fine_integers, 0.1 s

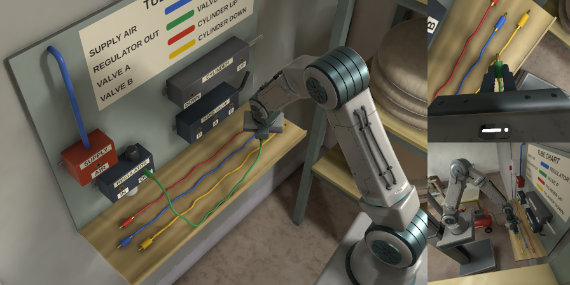R 525 -202 93, 17 -29 -94, -85 -53 0, 14. Base. Camera 51 673 1179, 40 -53 -75, -81 -59 -1
52548,-20245,9323,25674,-14306,4387,1353,0,0,0

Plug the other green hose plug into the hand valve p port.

53699,-17182,10417,27082,-12129,4514,28,-10,0,4
